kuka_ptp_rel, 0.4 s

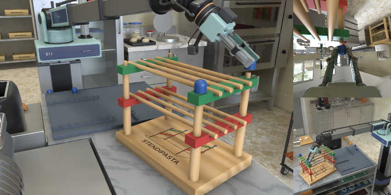R joints -13 97 283 283 18 -48 157, 1199 314 294, 68 39 -62, -50 87 0, 25. Torso joints 701. Base. Camera 1680 -160 437, -86 37 -36, 40 92 0

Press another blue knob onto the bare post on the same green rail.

PTP_REL {A1 0.00, A2 -0.67, A3 -1.5, A4 -1.4, A5 -0.31, A6 0.81, A7 0.37}
GRIP(0.0)
